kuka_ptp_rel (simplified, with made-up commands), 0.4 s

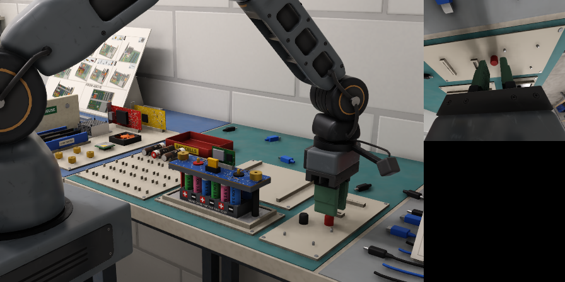R joints 33 48 90 0 42 59, 485 -272 844, -1 1 -100, -100 3 1, 24. Torso joints 515. Base. Camera -319 -603 1213, 78 56 -29, 58 -81 -1

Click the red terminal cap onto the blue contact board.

PTP_REL {A1 0.06, A2 1.46, A3 -0.30, A4 0.01, A5 -1.17, A6 -0.07}
